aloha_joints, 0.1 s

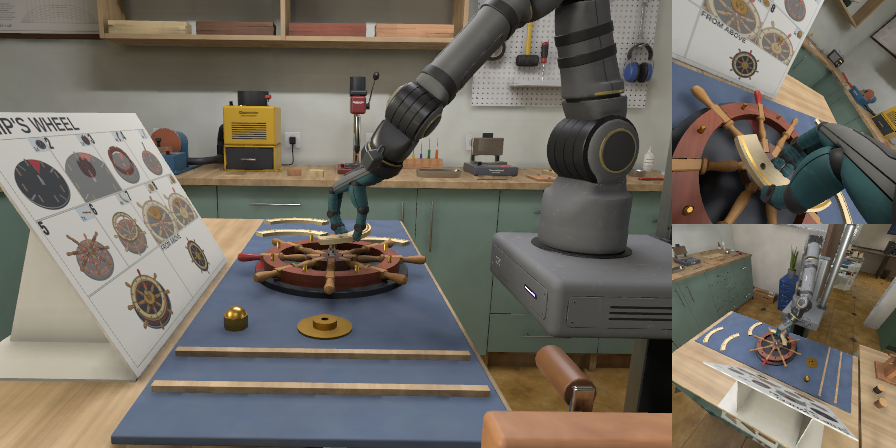R joints -17 7 -1 129 -58 37 105, 442 26 85, 1 1 -100, 74 -67 0, 19, tips 13 20 105, 18 51 105, 4 52 105. Torso joints 578. Base. Camera 450 808 268, 1 -98 -21, -100 -2 1
[-0.297, 0.127, -0.014, 2.255, -1.015, 0.640, 1.827, 0.23, 0.013, 0.020, 0.105, 0.018, 0.051, 0.105, 0.004, 0.052, 0.105, 0.578, 0.000, 0.000, 0.000]

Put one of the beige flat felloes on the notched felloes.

[-0.417, 0.194, 0.069, 2.191, -0.905, 0.874, 2.067, 0.05, 0.014, 0.035, 0.101, 0.017, 0.045, 0.103, 0.003, 0.047, 0.103, 0.578, 0.000, 0.000, 0.000]
